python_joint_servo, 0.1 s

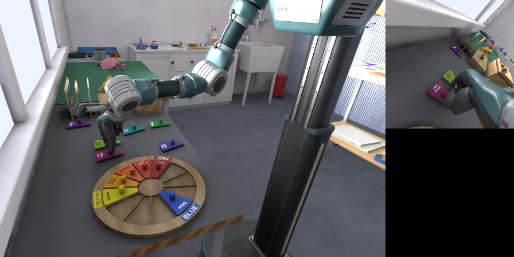R joints 19 8 -23 80 -23 -97 92, 533 -191 40, 0 0 -100, 25 -97 0, 12, tips 15 28 125, 16 66 126, 6 44 74, -10 41 66, -21 39 59. Torso joints 842. Base. Camera 573 451 425, -40 -79 -46, -90 42 6
arm.servo_j([0.335, 0.133, -0.399, 1.390, -0.401, -1.701, 1.614])
arm.gripper.move(0.012)
arm.move_thumb(0.015, 0.028, 0.125)
arm.move_index(0.016, 0.066, 0.126)
arm.move_middle(0.006, 0.044, 0.074)
arm.move_ring(-0.010, 0.041, 0.066)
arm.move_little(-0.021, 0.039, 0.059)
torso.move(0.842)
base.move(0.000, 0.000, 0.000)

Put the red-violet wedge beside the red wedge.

arm.servo_j([0.331, 0.128, -0.399, 1.355, -0.404, -1.667, 1.631])
arm.gripper.move(0.006)
arm.move_thumb(0.015, 0.033, 0.125)
arm.move_index(0.016, 0.061, 0.126)
arm.move_middle(0.006, 0.044, 0.075)
